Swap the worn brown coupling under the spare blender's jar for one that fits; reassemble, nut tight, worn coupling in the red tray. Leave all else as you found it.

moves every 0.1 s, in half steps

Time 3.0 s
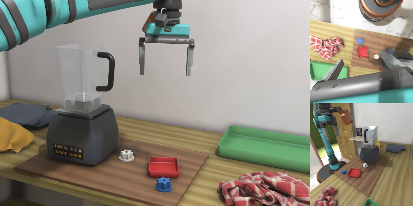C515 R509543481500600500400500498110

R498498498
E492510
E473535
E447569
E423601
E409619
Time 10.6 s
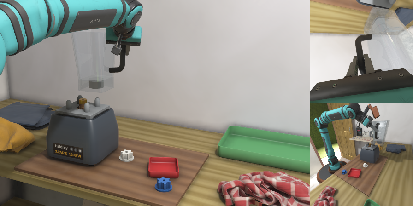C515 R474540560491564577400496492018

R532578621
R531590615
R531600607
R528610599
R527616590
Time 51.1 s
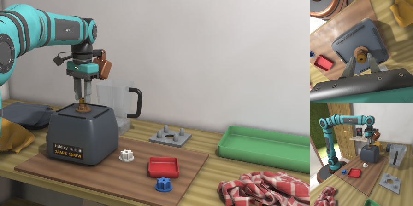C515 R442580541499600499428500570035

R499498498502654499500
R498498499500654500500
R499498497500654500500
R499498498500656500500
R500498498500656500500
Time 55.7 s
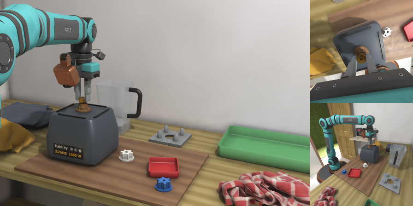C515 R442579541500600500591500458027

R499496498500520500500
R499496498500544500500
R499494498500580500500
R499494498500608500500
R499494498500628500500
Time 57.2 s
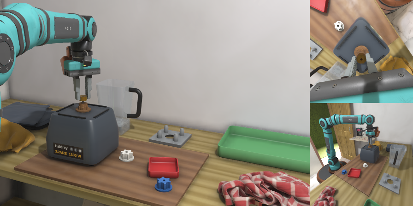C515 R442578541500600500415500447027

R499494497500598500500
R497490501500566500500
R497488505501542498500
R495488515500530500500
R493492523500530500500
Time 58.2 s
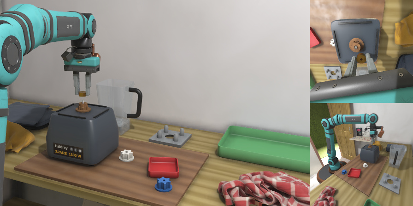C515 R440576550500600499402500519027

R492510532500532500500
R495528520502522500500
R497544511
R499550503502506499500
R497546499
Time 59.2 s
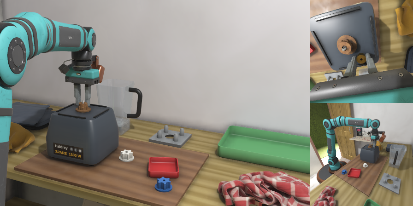C515 R439588554500600500406500534027

hold
R499498498500500500510
R499498498500500500508
hold
hold
R499494498
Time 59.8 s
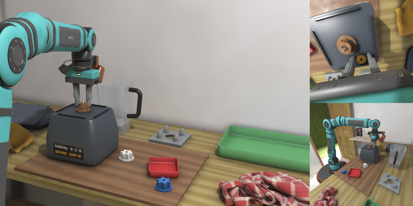C515 R439588554500600500406500534035

R499480498
R499464498502500499500
R498452501511494500500
R498446501522486503500
R498446501533478503500
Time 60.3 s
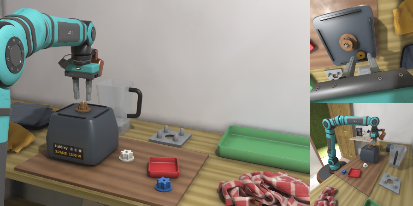C515 R439581555499600506405497530035

R501448496539474504500
R501450489543472504500
R501454481546472503500
R502460473547472500500
R503468467546474498515
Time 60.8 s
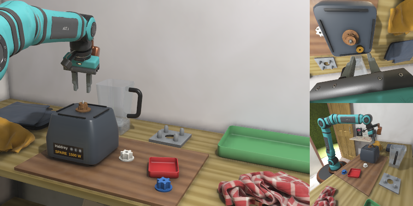C515 R439573552494594533401490510035

R505476461546474496500
R507482457546476494500
R508488454548476492500
R510492452548476492500
R512496454544478492500
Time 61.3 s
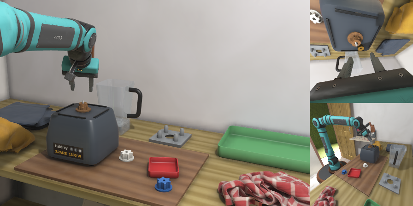C515 R441570544490581558401494491050

R511498459539482491500
R510500467531488493500
R507500475521492495500
R502500484512494498500
hold
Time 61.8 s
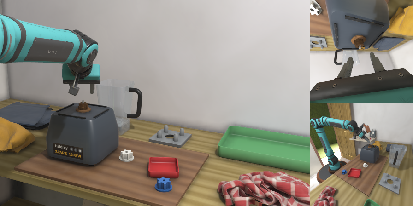C515 R442571539488570570401500483050

R501498496
hold
hold
hold
R498510502
R497520506
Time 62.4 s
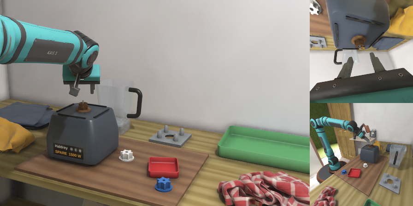C515 R442571539487570571402500482050

R496534511
R497542514
R498542514
R498538512
R496530509
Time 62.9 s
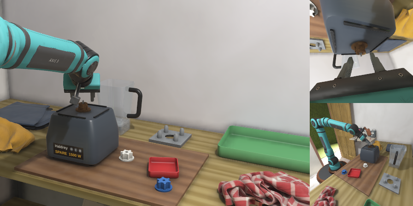C515 R442579542487570571402500482050

R497526508
hold
hold
hold
hold
R500498498500500500472
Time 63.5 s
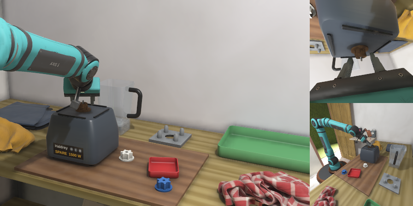C515 R441582543487570571402500482050

hold
hold
hold
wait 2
R498482498
R498464498
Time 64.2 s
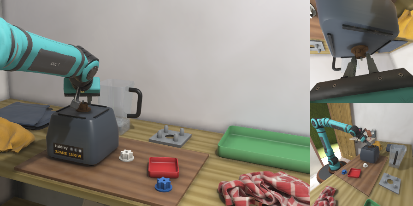C515 R442581543487570571402500482029

R500438498
R505422495500502500500
R518422491500506500500
R534434482500508500500
R562460470500512500500
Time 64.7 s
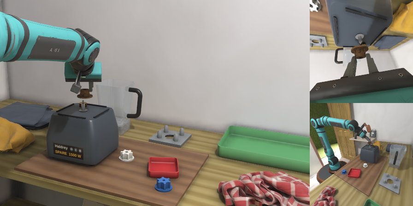C515 R444569542489570571401500485029

R588484459500512498500
R609508449498516498500
R622526445498516498500
R627542442498518500500
R630552441498518500500
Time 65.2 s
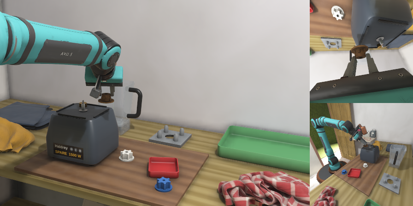C515 R465572533496570571400500494029

R628558443500518500500
R625564442500520498500
R621570443500520498500
R620574444500520498500
R619580447500518498500
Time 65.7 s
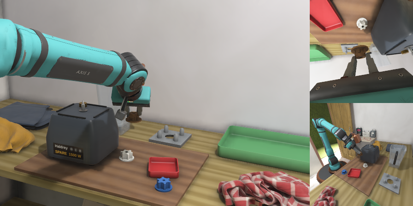C515 R489584522505570571400500507029

R615584448500518500500
R609592450500518500500
R598596452500518500500
R580600462500516498500
R557596472502514498500
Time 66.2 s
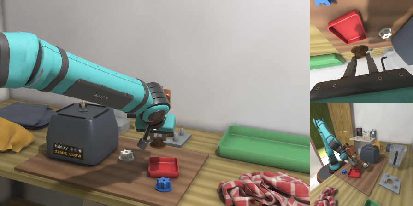C515 R508602514512570571402500517029

R534582482502510498500
R516562489
R505538495500504500500
hold
hold
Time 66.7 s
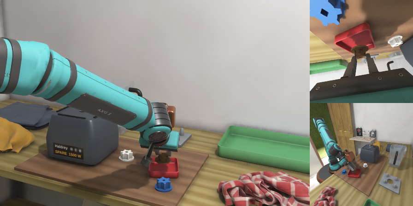C515 R511613513515569570402500521029

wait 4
R498496498
hold
hold
R500510498
R499522496
R499536496
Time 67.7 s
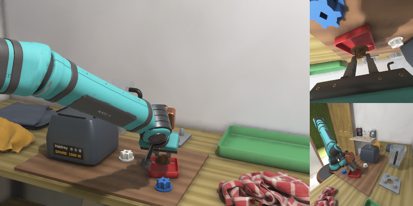C515 R511615512515569570402500521029

R500538498
R500534498
R500526498
R497516497
hold
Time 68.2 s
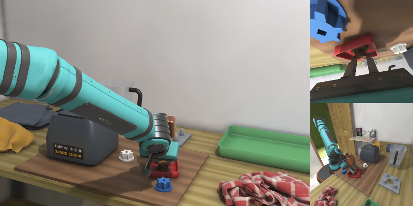C515 R511621512515569570402500521029

R498500498
hold
hold
R500498498500500500516
hold
hold
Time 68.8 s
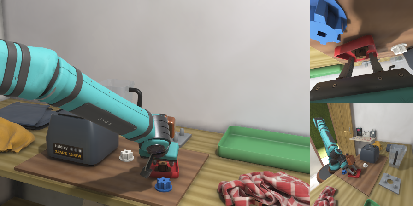C515 R511621512515570570402500521045

hold
R498488498
R498470498
R498458500498494498500
R496454501493484497500
R491460508489474498500
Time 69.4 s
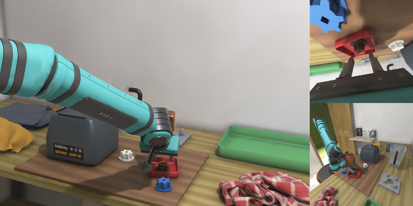C515 R511616513513571570402501517045

R487466515487466498500
R479474521486460498500
R473480525488458497500
R465486526488456499500
R462492528490456500500
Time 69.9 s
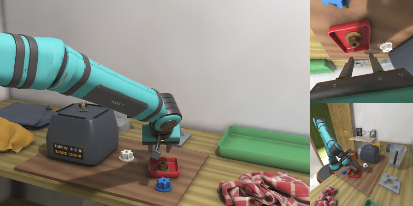C515 R507612517497576564400503492045

R458492528492456502500
R457496525494456501500
R457496525496456501513
R455498524498456501500
R455496524499456504500
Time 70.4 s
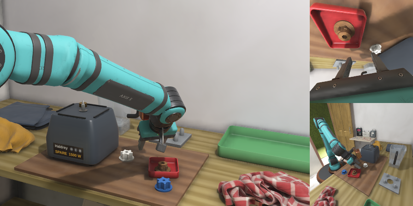C515 R499611522479579558407501464058

R453498523501456504500
R451498523502456505500
R451498522505456507500
R450498522506456506500
R449498524507456507500
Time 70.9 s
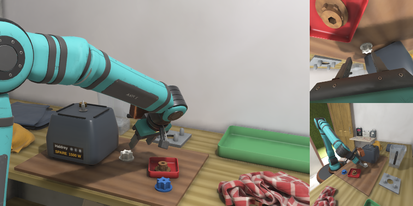C515 R490612527460577550421499438058

R451498523510458507500
R451498522509462508500
R460498517509470508500
R470496512506478506500
R480498507504486504500
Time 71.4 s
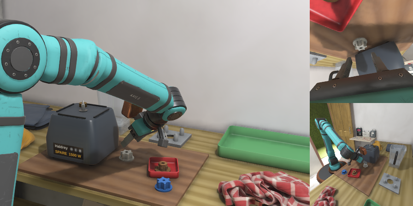C515 R483612531447572544436500423058

hold
hold
hold
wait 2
R493508501
R490522503500498500500
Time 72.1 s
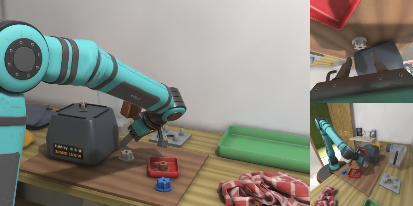C515 R482612531445572543438500421058

R487534505
R485540507
R486540505
R488536504
R491532505
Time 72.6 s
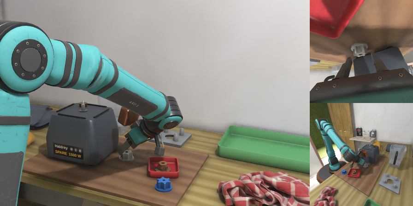C515 R479620533445572542439500421058

R492526503
R494516502
hold
hold
hold
R499498498502500499460
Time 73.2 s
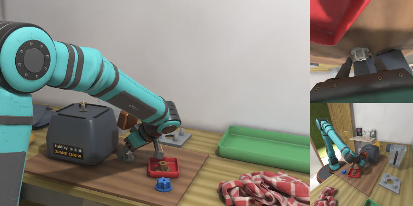C515 R479623533445572542439500421058

R499498498502500499460
R499498498502500499460
R499498498500500500460
hold
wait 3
R499480498
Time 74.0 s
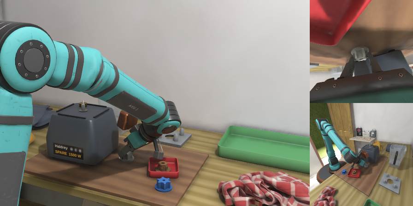C515 R479623533445572543439500421040

R499462498499504498500
R502438499495512496500
R503420498492522493500
R504408499489532493500
R504400499488538492500
